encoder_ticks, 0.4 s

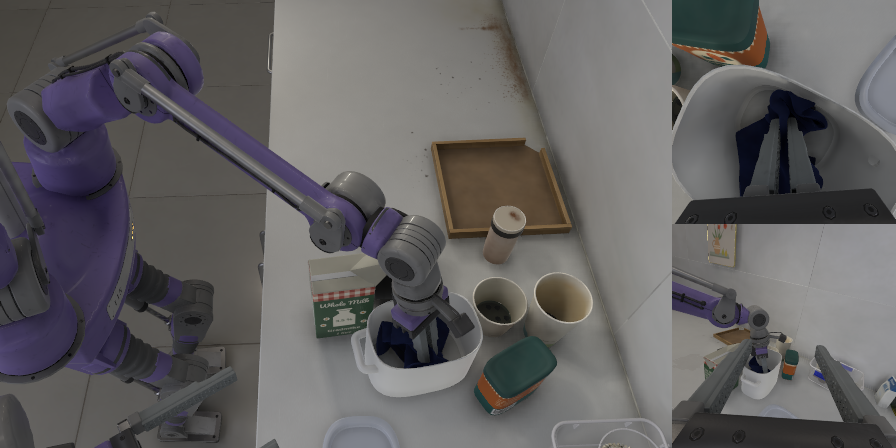R joints 66 4 121 93 98 81, 333 -416 341, 85 52 -7, 52 -85 10, 80. L joints -34 50 100 -1 69 165, 571 -242 57, 18 -19 -97, -74 -67 0, 8. Torso joints 286. Camera 422 -594 917, 1 57 -82, 100 -4 -1
2803,2092,3421,3103,3159,2964,80,1666,2619,3185,2039,2831,3927,8,286

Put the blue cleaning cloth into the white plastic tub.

2803,2092,3421,3103,3159,2964,80,1666,2618,3184,2039,2831,3927,44,286
